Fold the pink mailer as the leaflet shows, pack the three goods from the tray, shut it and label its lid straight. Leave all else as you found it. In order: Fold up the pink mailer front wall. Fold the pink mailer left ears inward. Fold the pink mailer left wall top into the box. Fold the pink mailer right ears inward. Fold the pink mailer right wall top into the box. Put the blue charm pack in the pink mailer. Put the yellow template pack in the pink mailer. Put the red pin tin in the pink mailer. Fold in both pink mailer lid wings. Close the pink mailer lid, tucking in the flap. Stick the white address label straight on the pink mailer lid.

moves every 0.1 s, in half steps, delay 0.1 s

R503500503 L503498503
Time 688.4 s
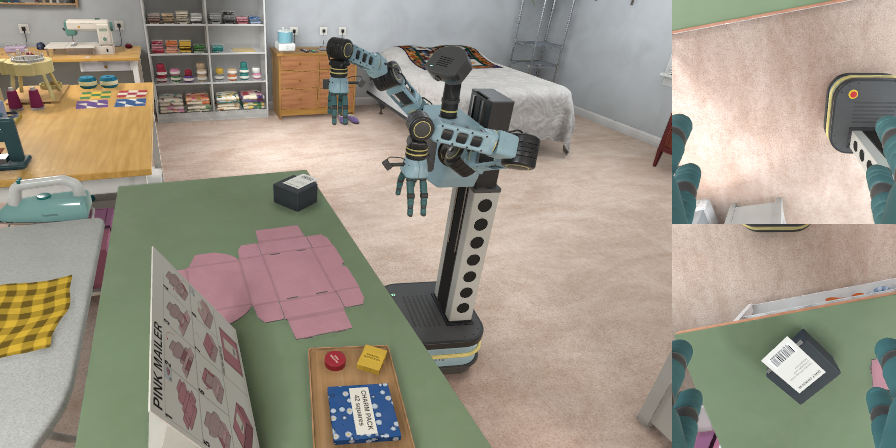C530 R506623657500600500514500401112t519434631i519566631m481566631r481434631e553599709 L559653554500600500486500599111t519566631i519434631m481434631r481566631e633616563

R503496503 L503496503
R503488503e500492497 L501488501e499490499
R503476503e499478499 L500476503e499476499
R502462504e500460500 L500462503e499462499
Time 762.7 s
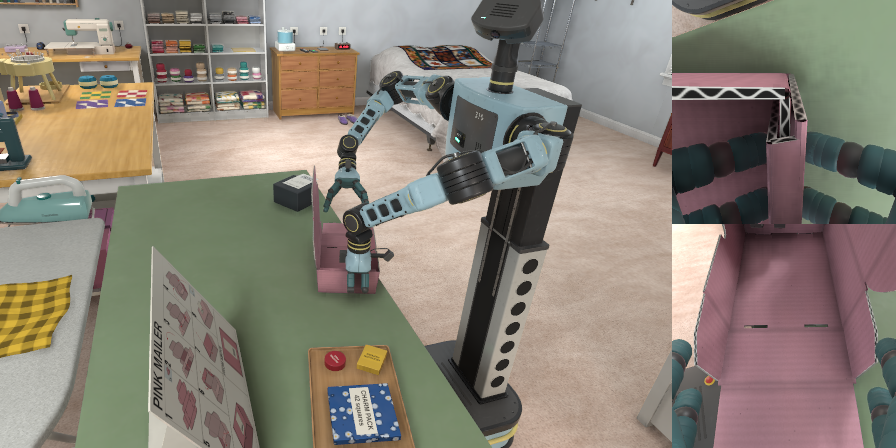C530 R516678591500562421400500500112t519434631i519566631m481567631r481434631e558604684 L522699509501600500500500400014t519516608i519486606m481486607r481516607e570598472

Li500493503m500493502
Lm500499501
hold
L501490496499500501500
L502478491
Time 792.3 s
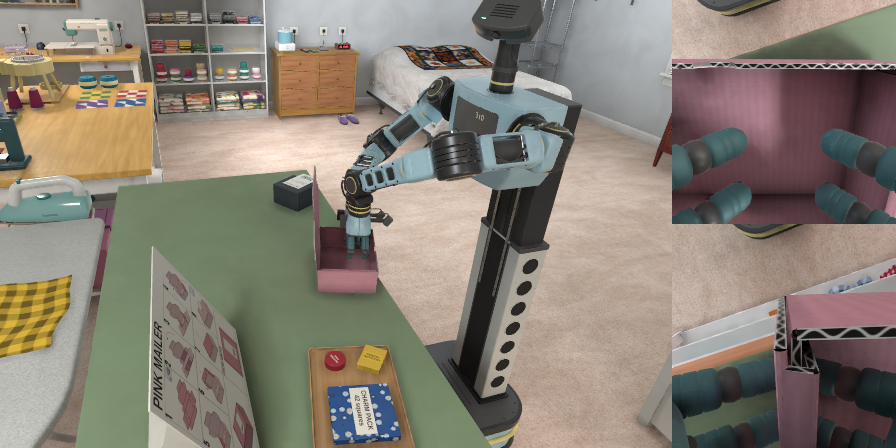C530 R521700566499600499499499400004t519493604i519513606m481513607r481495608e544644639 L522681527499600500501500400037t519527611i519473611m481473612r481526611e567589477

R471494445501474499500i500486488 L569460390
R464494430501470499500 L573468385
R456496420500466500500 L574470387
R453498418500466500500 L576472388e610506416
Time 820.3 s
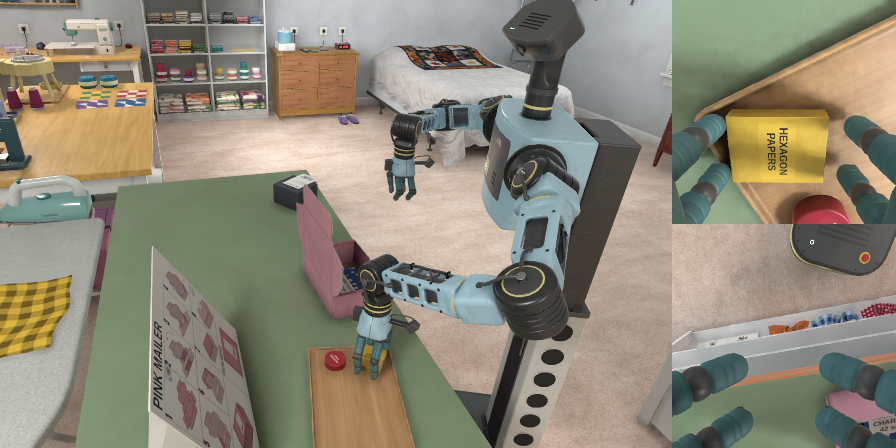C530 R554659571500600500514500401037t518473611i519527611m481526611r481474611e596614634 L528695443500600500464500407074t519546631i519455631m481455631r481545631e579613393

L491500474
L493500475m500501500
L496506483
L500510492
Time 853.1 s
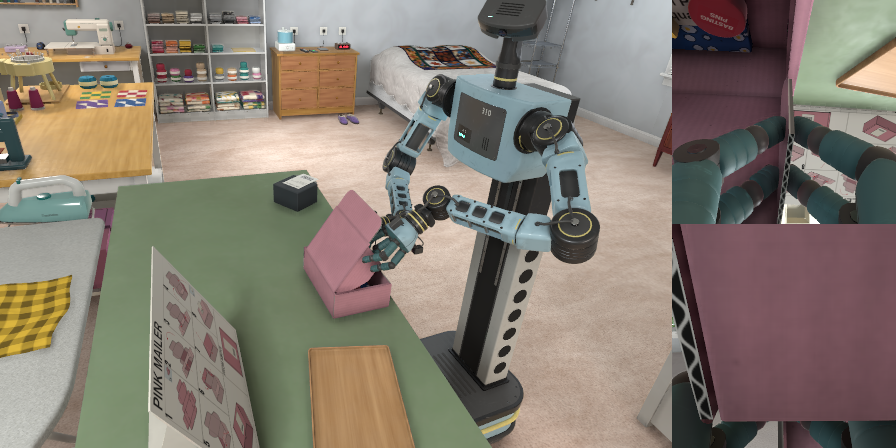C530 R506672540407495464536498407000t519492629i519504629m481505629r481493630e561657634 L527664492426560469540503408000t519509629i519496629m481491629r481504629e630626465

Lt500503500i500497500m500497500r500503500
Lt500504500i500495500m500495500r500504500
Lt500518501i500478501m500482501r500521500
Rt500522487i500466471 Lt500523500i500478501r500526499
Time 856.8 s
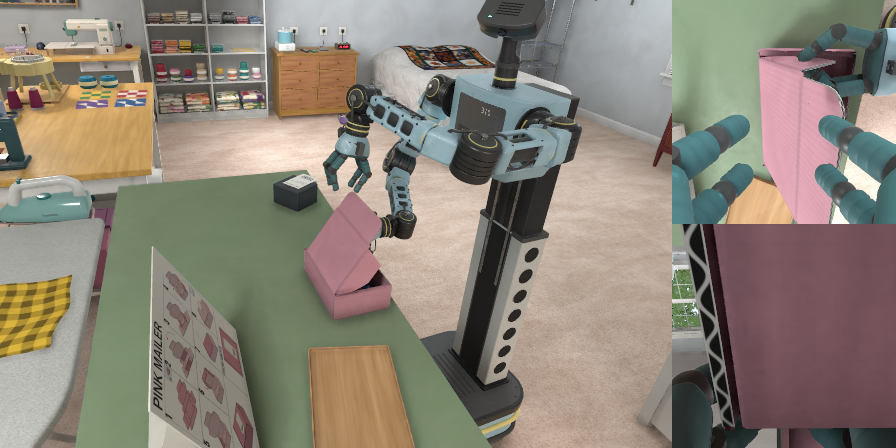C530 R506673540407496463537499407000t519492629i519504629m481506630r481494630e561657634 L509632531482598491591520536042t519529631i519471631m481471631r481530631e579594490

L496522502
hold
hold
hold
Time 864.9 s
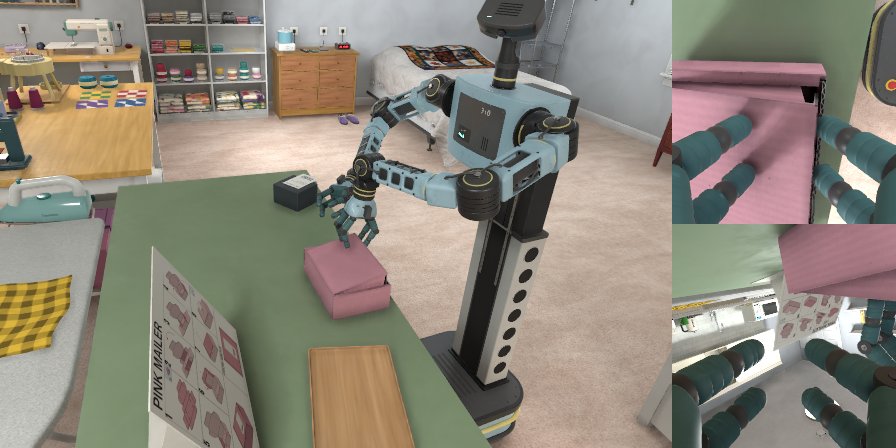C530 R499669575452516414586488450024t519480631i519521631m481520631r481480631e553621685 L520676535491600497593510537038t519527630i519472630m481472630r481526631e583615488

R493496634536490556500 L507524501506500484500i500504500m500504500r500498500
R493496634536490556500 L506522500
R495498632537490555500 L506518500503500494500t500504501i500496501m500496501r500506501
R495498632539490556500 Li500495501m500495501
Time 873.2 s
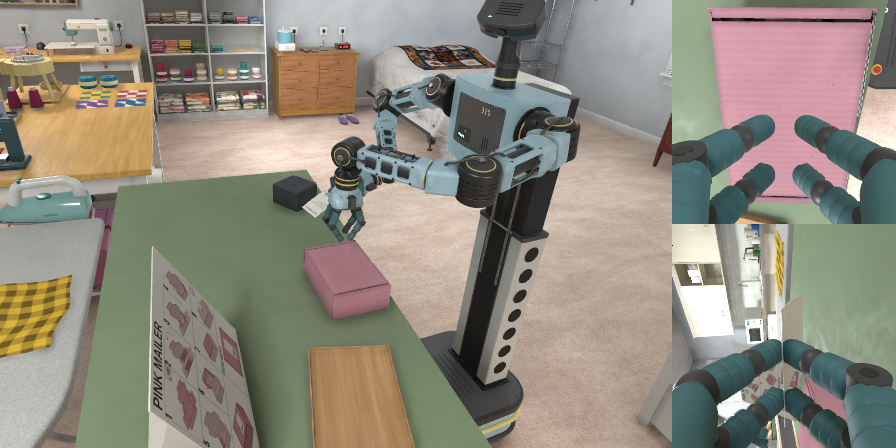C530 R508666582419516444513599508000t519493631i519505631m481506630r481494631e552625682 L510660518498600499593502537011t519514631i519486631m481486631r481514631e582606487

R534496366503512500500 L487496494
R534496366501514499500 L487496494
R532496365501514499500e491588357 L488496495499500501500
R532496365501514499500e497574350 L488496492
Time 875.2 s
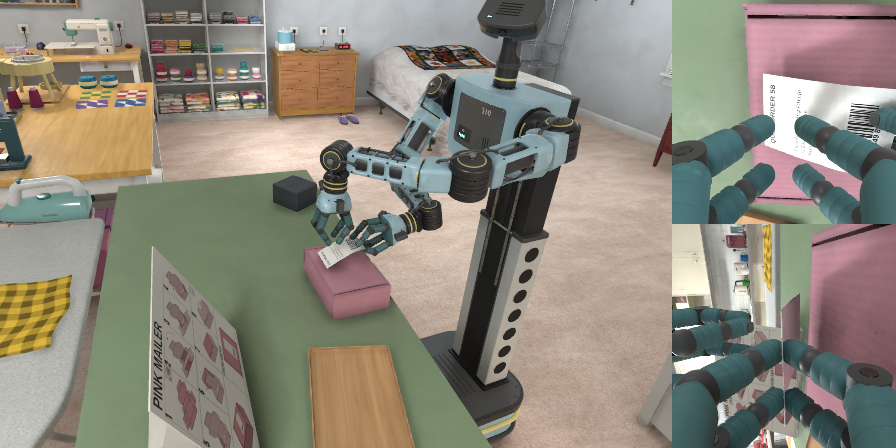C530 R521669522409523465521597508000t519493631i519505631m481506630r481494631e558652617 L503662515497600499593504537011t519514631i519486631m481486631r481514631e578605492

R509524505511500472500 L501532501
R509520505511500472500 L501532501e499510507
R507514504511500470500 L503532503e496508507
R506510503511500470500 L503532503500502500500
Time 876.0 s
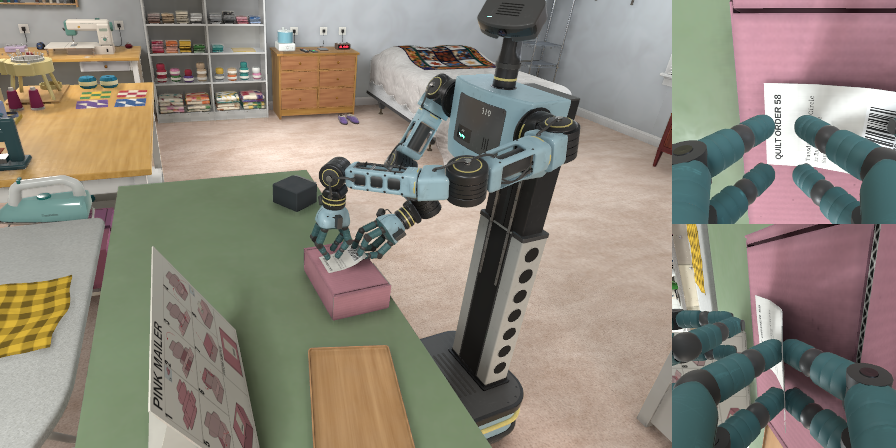C530 R523676523422554470550584520000t519493631i519505631m481506630r481494631e559653615 L503673515497600499593503536011t519514631i519486631m481486631r481514631e578609494

L501524501
L503522503
L503522503
L503522500
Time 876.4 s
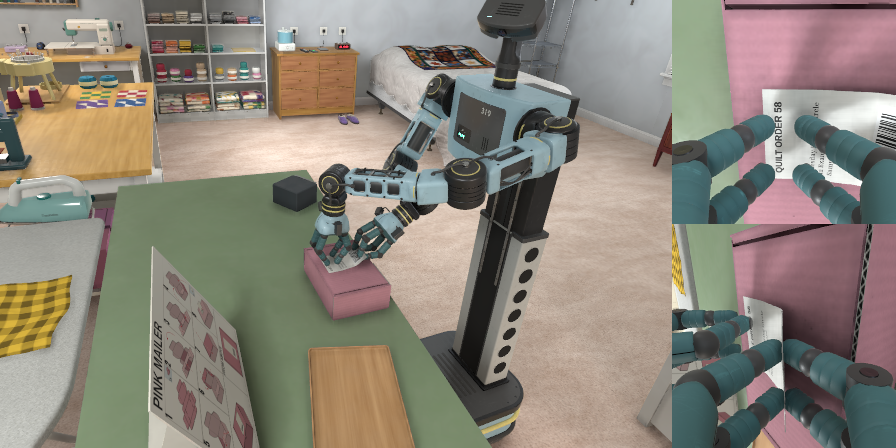C530 R523676523426560471556580522000t519493631i519505631m481506630r481494631e559653614 L503677515497600499593503536011t519514631i519486631m481486631r481514631e578611495

L503520500
L501514501
hold
R501500501 Lr500501501
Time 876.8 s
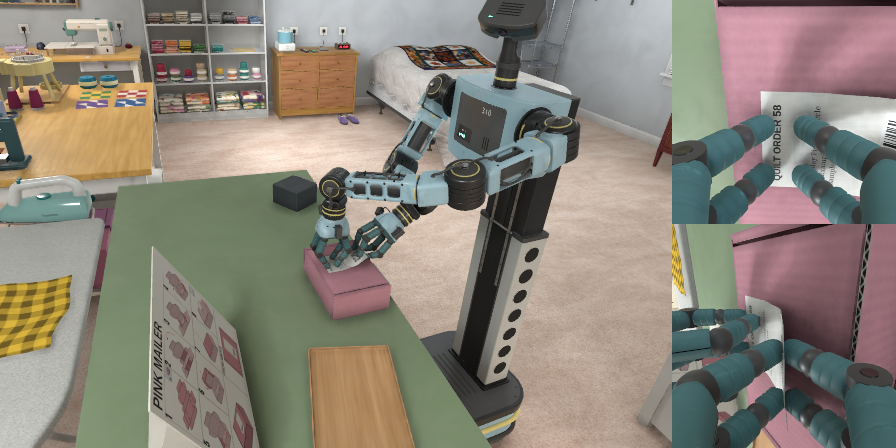C530 R523676523426560471556580522000t519493631i519505631m481506630r481494631e559652614 L503679515497600499593503536011t519513630i519486631m481486631r481513630e578613496

Lt500501501
hold
hold
R501496501501500499500t500504498i500493497m500495498r500507497 Li500499500
Rt501500500i500501500m500501500r500499500 Lt500502502r500502502
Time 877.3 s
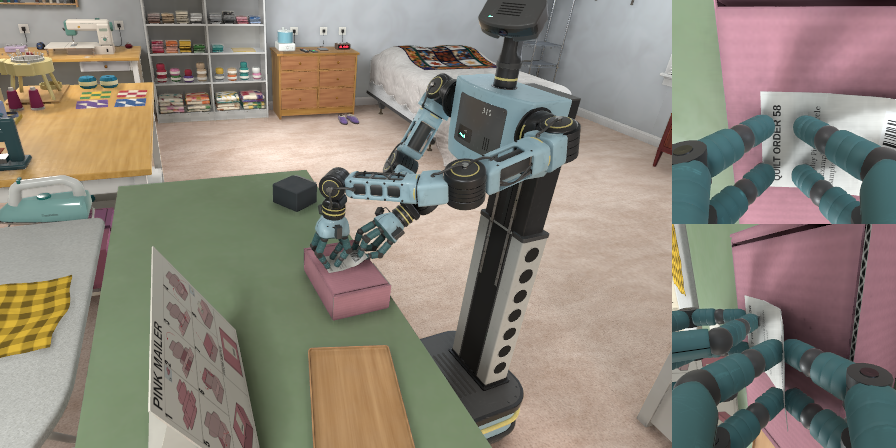C530 R523676523426560471556580522000t519493631i519505631m481506630r481494631e559653614 L503679515497600499593503536011t519513630i519486631m481486631r481513630e578613497

R501494501503500497500t500498500i500502500m500502500r500498500
R500494500501500496500t500496500i500504500m500504500r500496500
R499494501501500496500t500489500i500511500m500510500r500489500
R499494501t500487500i500517499m500515500r500485499 Lr500503501
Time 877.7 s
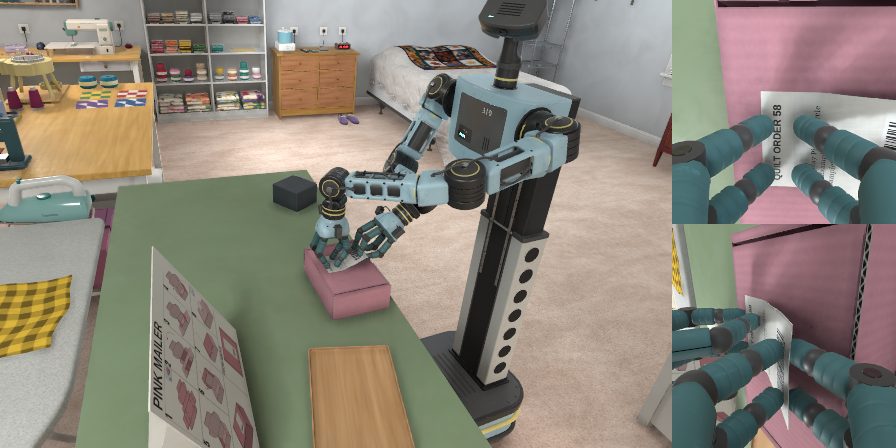C530 R523676523426561471557579523000t519491631i519508631m481509630r481492631e559652614 L503679515497600499593503536011t519513631i519486631m481486631r481513631e578613497

R501494501501500496500i500517498m500511500r500489499
R503492503i500514498r500494500 Lt500502501
R504492504501500496500
R507492504
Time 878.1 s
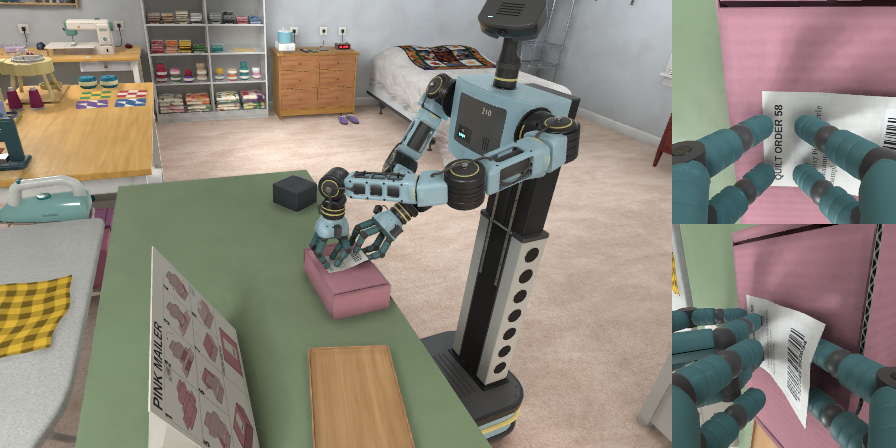C530 R523675522428563471559578523028t519479631i519523631m481521631r481479631e559652614 L503679515497600499593503536012t519514631i519485631m481486631r481514631e578612497

R507492504503502497500
Ri500504500
Ri500503500
Ri500499501
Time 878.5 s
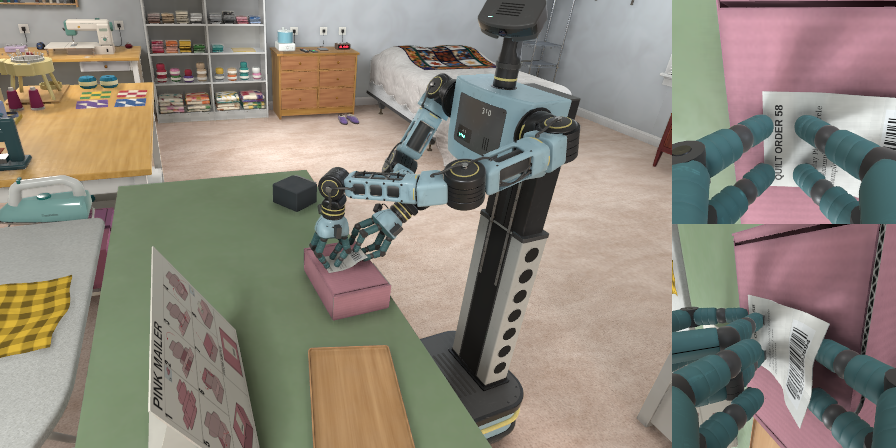C530 R523675522428564472559577524032t519478631i519527630m481522631r481478631e558652613 L503679515497600499593503536012t518514631i519485631m481486631r481514631e578612497

R499500501i500495501
Ri500494501
hold
Rm500500501 Lr500503501
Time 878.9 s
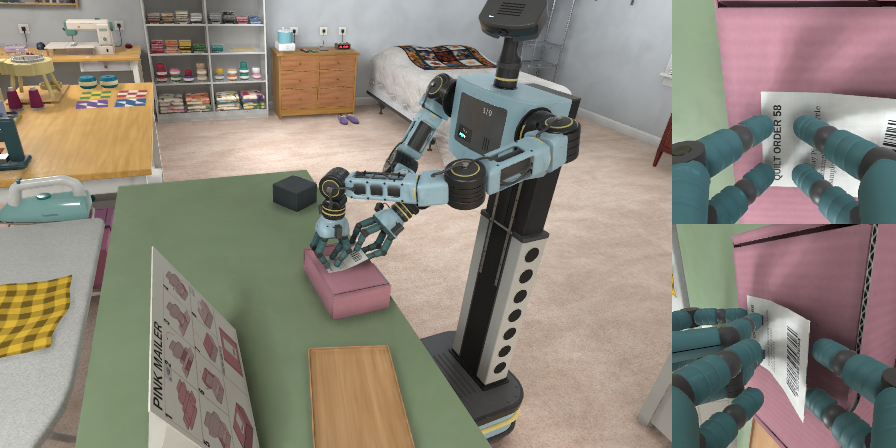C530 R523674523429564473560576524030t519478631i519525631m481522631r481478631e559652613 L503679515497600499593503536012t518513631i519485631m481486631r481513631e578613497

hold
hold
R497502503 Lt500503501r500504501
Lt500503500
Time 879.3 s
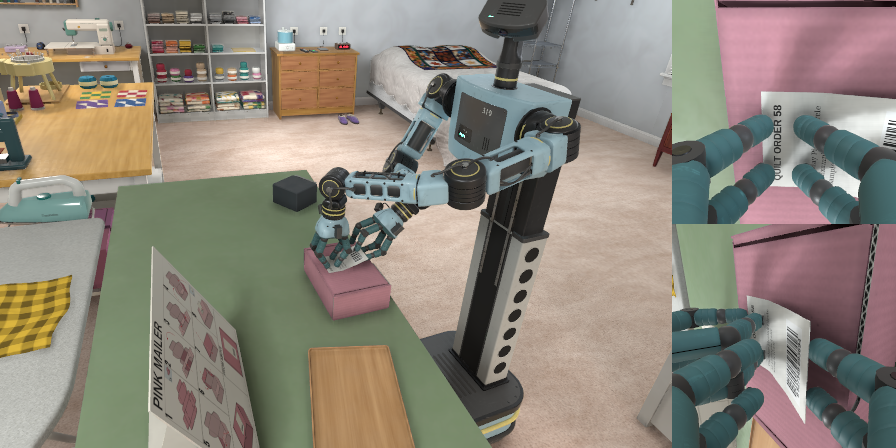C530 R523674523429564473560576524028t519478631i519522631m481522631r481478631e559652613 L503679515497600499593503536012t518514631i519485631m481486631r481513631e578613497

hold
R499500501
hold
hold
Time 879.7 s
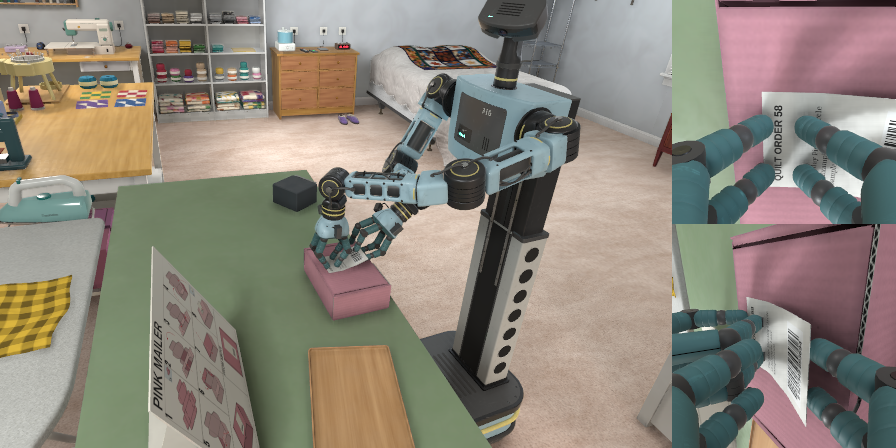C530 R523675523429564473560576524027t519478631i519522631m481522631r481478631e559652613 L503679515497600499593503536012t518514630i519485631m481486631r481514631e578613497

R509498505 Li500502500m500501500r500502501
R520496510500498497500 Lt500498500i500507498m500506498r500495499
R535494518 Lt500494498i500512495m500511495r500490496
R544492529 L503508500t500496499i500508497m500508497r500493498
R529488555497500506500 L503496500
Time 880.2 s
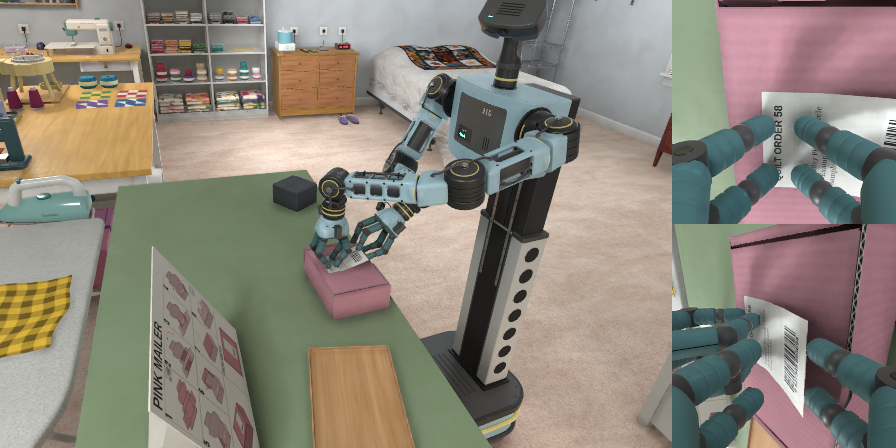C530 R526674524429565472560576524027t519478631i519522631m481522631r481478631e559652614 L503679515497600499593503536009t518513630i519487631m481491629r481511630e578613497

R506484580494500516500 L509482502500498500500t500501500i500505498m500500501r500500501
R479482602493500523500 L520472507t500502501i500503499m500498501r500502501
R462480611490500526500 L532470515t500504502i500494502m500492503r500506502
R453480616489500528500 L543484517m500493502
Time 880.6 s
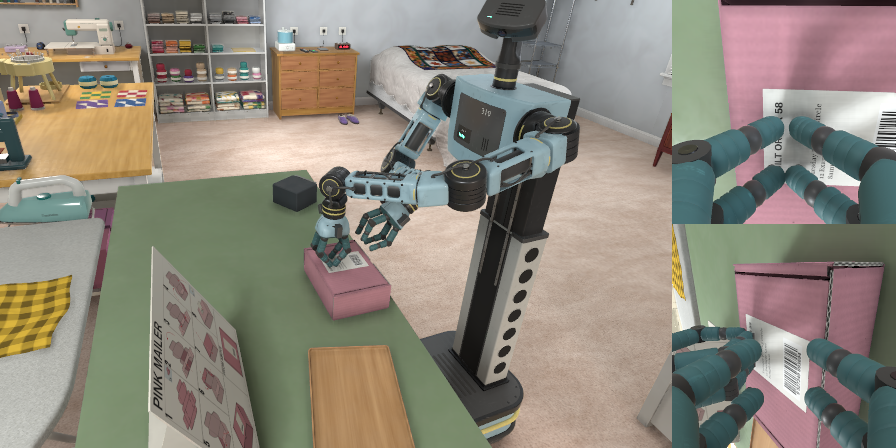C530 R527671537425559470554581522027t519478631i519522631m481522631r481478631e557655630 L504677515497600499593504537003t518512630i519492629m481493629r481509630e579612493

R448480615490502529500 L545502519
R448478615490502529500 L535518512
R451480609490502529500 L520526507
R465484578493500520500 L510526504e500506503
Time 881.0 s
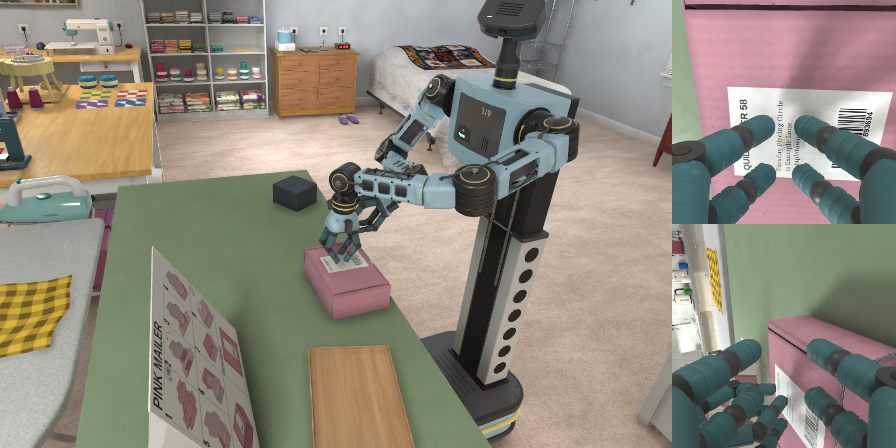C530 R519668553418546467543589517027t519478631i519522631m481522631r481478631e554652646 L510677518496600499593504537011t518514631i519486631m481487631r481514631e582613489

R481492545 L504522501
L503514500
L501510499
L501498499
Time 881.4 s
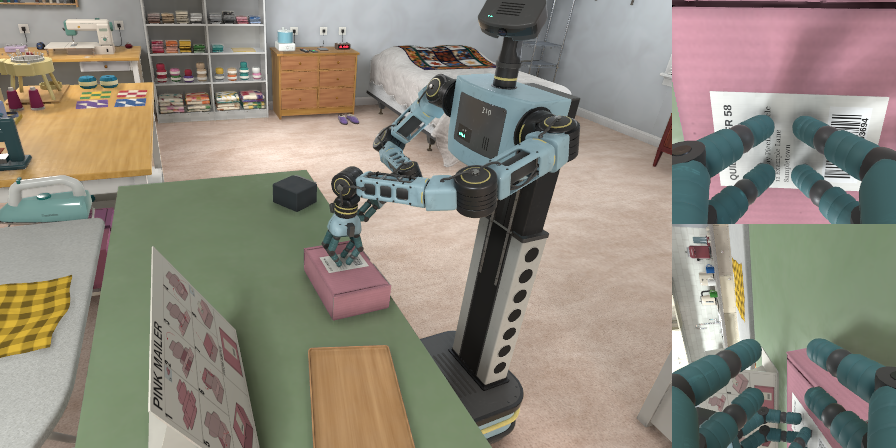C530 R515666563414538465535593514027t519478631i519522631m481522631r481478631e554647658 L511679518497600499593504537010t518513630i519486631m481486631r481513630e582614489

L503482500
L519474506
L538470515
L552484520
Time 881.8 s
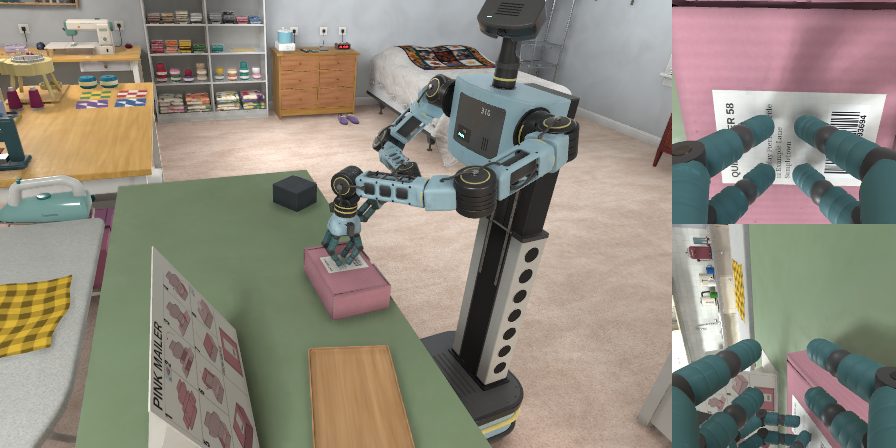C530 R514667563414538466535592514027t519478631i519522631m481522631r481478631e554648658 L511678518497600499593503537012t518514631i519486631m481486631r481514631e583613488

L555500520
L540518515
L522526509
L510528504
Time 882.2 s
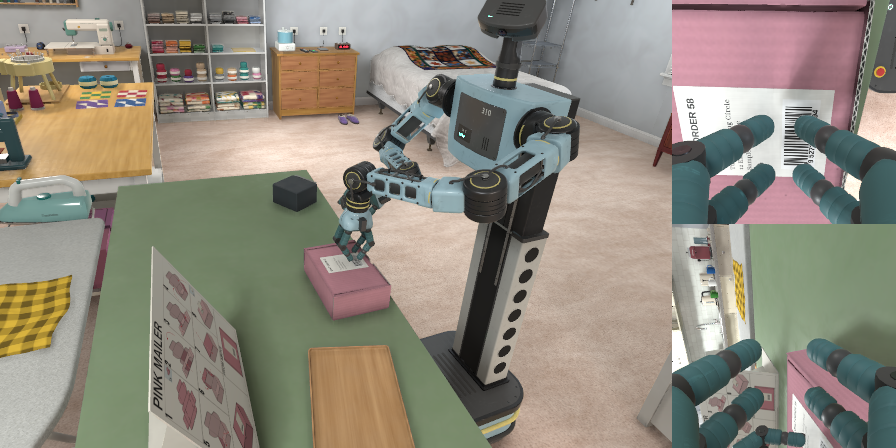C530 R515666563414538466535593514027t519478631i519522631m481522631r481478631e554647658 L519677521496600499593504537012t518514631i519486631m481486631r481514631e587614484

L504522501
L504514501
L503508500
L503496500
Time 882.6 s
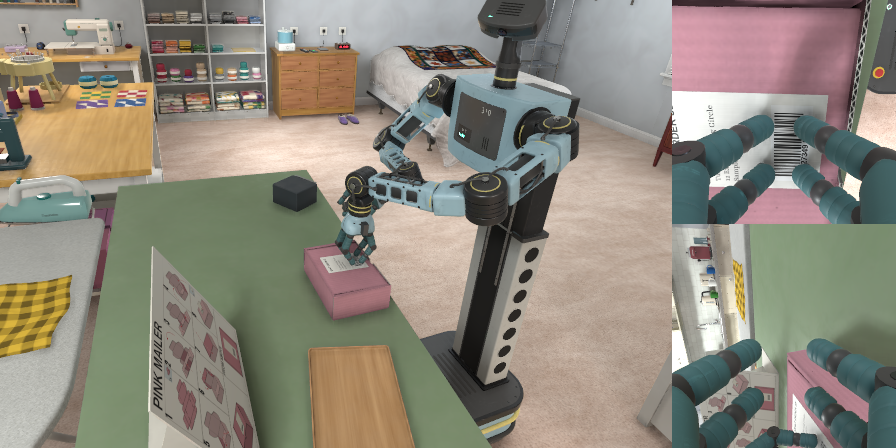C530 R515666563414538466535593514027t519478631i519522631m481522631r481478631e554647658 L520680522496600499593504537011t518514631i519486631m481486631r481514631e587615484

L501484499
L500480500
L501482501
hold
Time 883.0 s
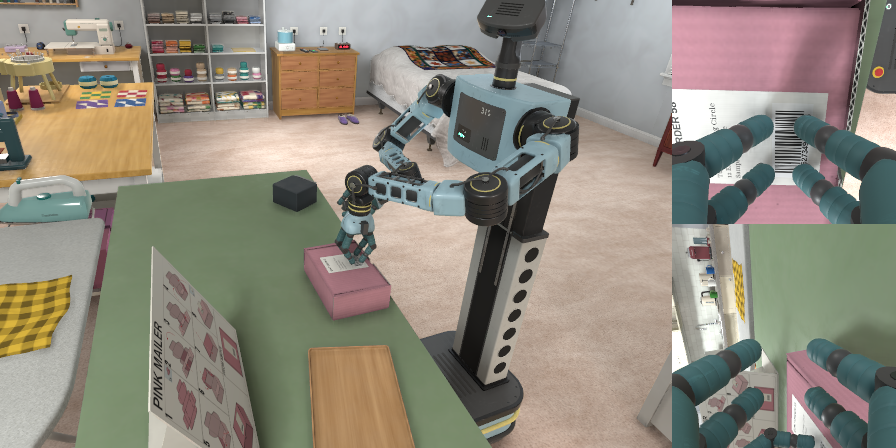C530 R514666563414538466535592514027t519478631i519522631m481522631r481478631e554648658 L519678522497600499593503537012t518514631i519486631m481486631r481514631e587614483

hold
hold
hold
R492490509t500491501i500508500m500509500r500491500 L516474479t500511500i500489500m500488500r500512500e512480478
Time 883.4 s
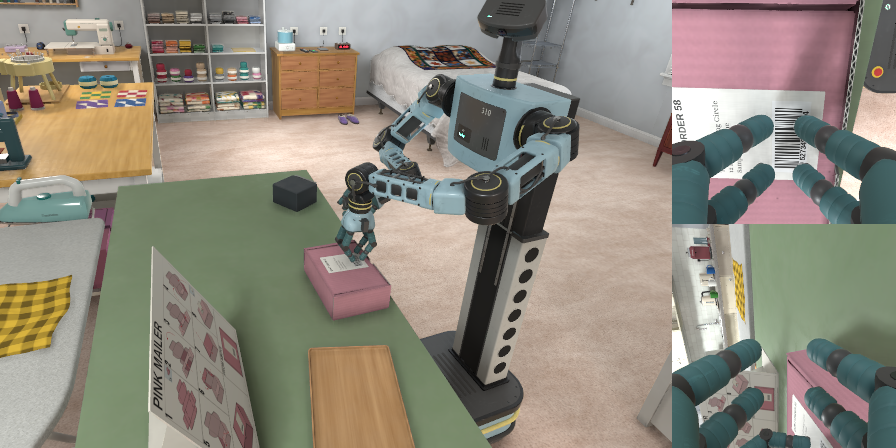C530 R514666563414538466535593514027t519478631i519522631m481522631r481478631e554648658 L520678522497600499593503537012t518514631i519486631m481486631r481514631e587614483

R485482519 L529446459e526470459
R479476527t500493500r500493500 L541424443t500509500
R476474530 L545416435m500496500r500504500
R473472530 L546414434
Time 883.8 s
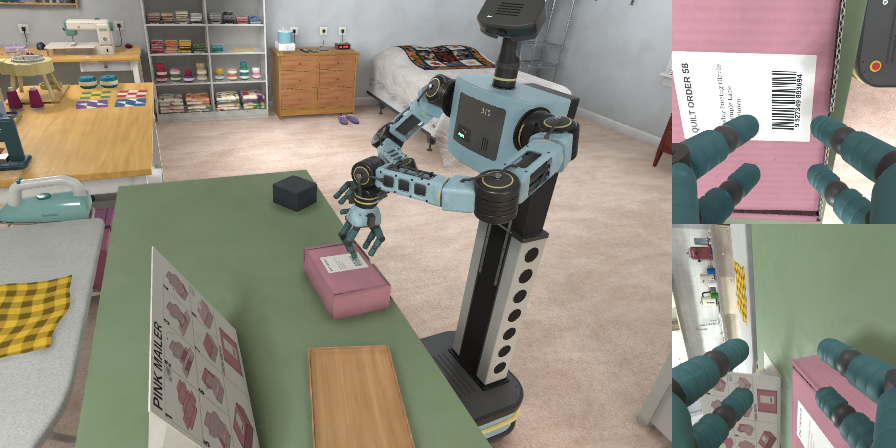C530 R512664566414538465535593514043t519470631i519529631m481530632r481470631e553646660 L524670516496600499593504537033t518525631i519476631m481475631r481525631e590611478

R472472531 L546414434
R472472531 L544414432
R475474531 L543418437
R483478522 L533440454
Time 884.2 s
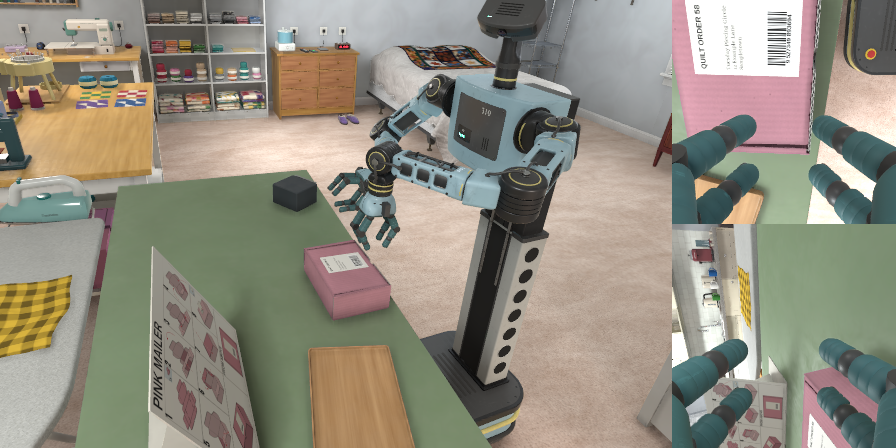C530 R507660571414538465535592514044t519470631i519530631m481531632r481470631e551641665 L531656505496600499593504537034t518525631i519475631m481475631r481525631e599605470

hold
L509486490
hold
hold
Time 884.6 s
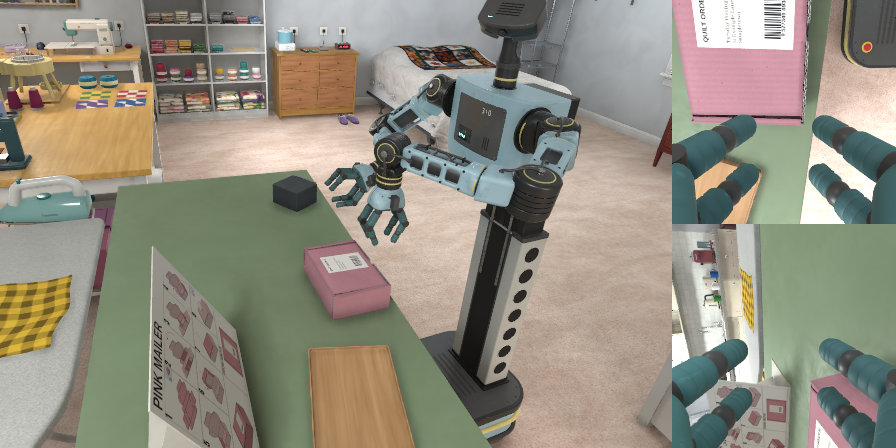C530 R505658573414538466535592514044t519470631i519530631m481531632r481470631e550639668 L534650500497600499593504537034t518525631i519475631m481475631r481525631e604602466

hold
hold
hold
R504500501
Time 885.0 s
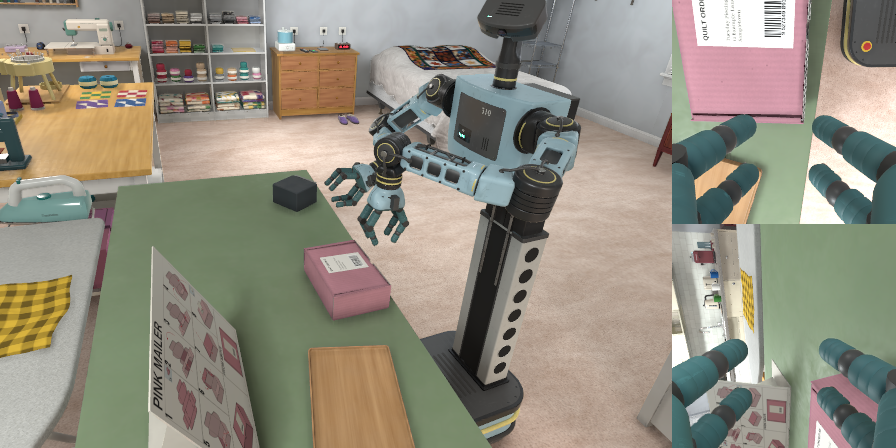C530 R505658573414538466535593514044t519470631i519530631m481531632r481470631e550639668 L534650500497600499593504537034t518525631i519475631m481475631r481525631e604602466

hold
hold
hold
R503498500
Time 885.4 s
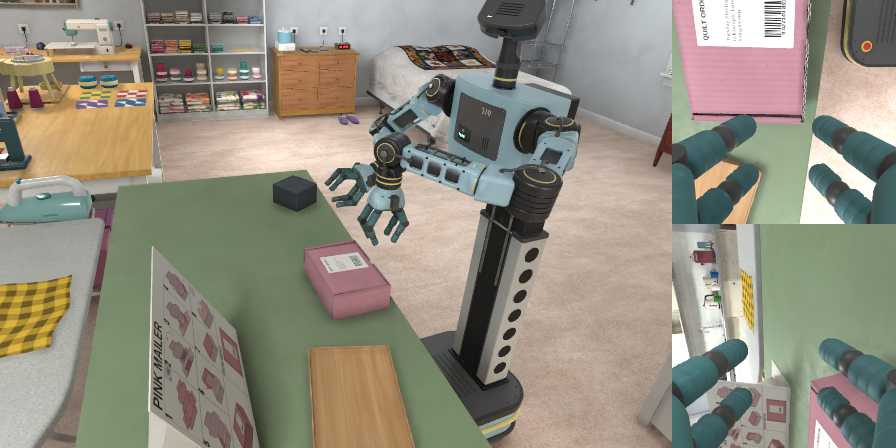C530 R505658573414538466535593514044t519470631i519530631m481531632r481470631e550639668 L534650500497600499593503537034t518525631i519475631m481475631r481525631e604602466

done
